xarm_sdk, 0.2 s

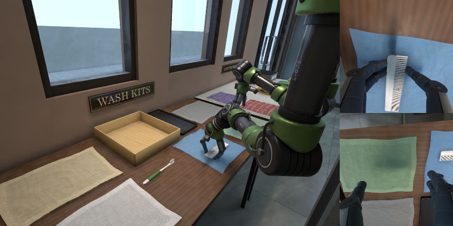R 378 -360 153, 0 0 -100, 0 100 0, 126, tips 0 -75 146, 12 74 147, -12 74 147. L 357 -30 22, -2 0 -100, 100 -3 -2, 36, tips 0 27 145, 12 -27 146, -12 -27 147. Base. Camera 52 669 546, 58 -71 -41, -76 -64 4
right.set_servo_cartesian([378.2, -359.7, 153.4, 179.9, 0.2, -179.9])
right.set_gripper_position(850)
right.move_thumb(0.0, -74.8, 145.6)
right.move_index(11.5, 73.6, 146.7)
right.move_middle(-11.5, 73.6, 146.7)
left.set_servo_cartesian([357.3, -29.6, 21.8, -179.0, 0.0, 88.4])
left.set_gripper_position(246)
left.move_thumb(0.0, 26.8, 145.1)
left.move_index(11.5, -26.8, 146.4)
left.move_middle(-11.5, -26.8, 146.6)
base.move(0.0, 0.0, 0.0)

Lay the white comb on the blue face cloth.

right.set_servo_cartesian([378.1, -359.8, 153.3, 179.9, 0.3, -179.9])
left.set_servo_cartesian([357.5, -29.8, 21.8, -179.0, 0.1, 88.4])
left.set_gripper_position(145)
left.move_thumb(0.0, 25.8, 145.1)
left.move_index(11.5, -25.8, 146.4)
left.move_middle(-11.5, -25.8, 146.6)
